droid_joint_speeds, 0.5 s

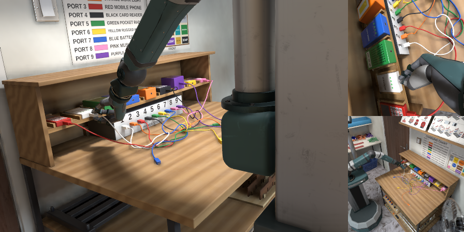R joints -83 63 70 0 139, 147 795 903, -28 94 -20, 52 -3 -85, 0, tips 16 42 123, 24 47 124, 5 57 126. Torso joints 645. Base. Camera -433 6 1117, 75 61 -25, 61 -78 -8

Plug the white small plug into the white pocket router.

[0.00, -0.07, 0.14, -0.07, 0.00, 1.00, -0.001, -0.011, 0.007, 0.001, 0.004, 0.002, 0.000, 0.005, 0.003, 0.000, 0.000, 0.000, 0.002]
